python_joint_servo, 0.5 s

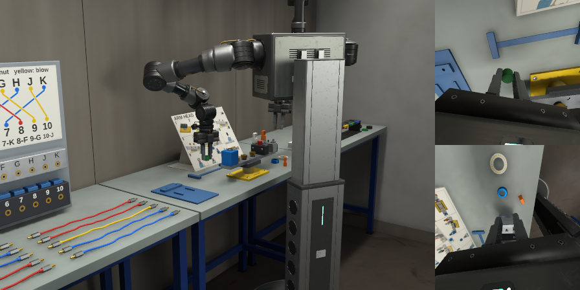R joints 95 11 -119 125 -57 -10 68, 357 -82 194, -6 10 -99, -76 -65 -2, 24. L joints 71 60 -120 135 -59 -40 -15, 254 348 102, 1 0 -100, 14 -99 0, 23. Torso joints 931. Base. Camera -1653 1040 613, 91 -36 -22, -37 -93 -1
right.servo_j([1.654, 0.194, -2.074, 2.178, -0.999, -0.180, 1.188])
right.gripper.move(0.024)
left.servo_j([1.231, 1.042, -2.103, 2.364, -1.033, -0.694, -0.259])
left.gripper.move(0.023)
torso.move(0.931)
base.move(0.000, 0.000, 0.000)

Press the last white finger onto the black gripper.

right.servo_j([1.549, 0.458, -2.199, 2.154, -0.991, -0.330, 0.666])
right.gripper.move(0.029)
left.servo_j([1.463, 0.700, -2.036, 2.375, -1.250, -0.441, 0.379])
left.gripper.move(0.001)
